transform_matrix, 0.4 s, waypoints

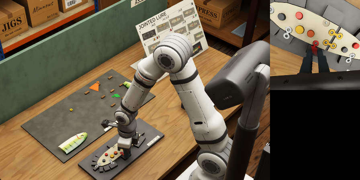R 405 83 39, -1 -1 -100, 50 -86 0, 11. Base. Camera -351 843 1312, 52 -55 -66, -73 -69 0
matrix: 0.864 0.504 -0.007 0.405 0.504 -0.864 -0.005 0.083 -0.009 0.001 -1.000 0.039; gripper: 0.011
base: 0.000 0.000 0.000

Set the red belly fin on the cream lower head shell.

gripper: 0.026
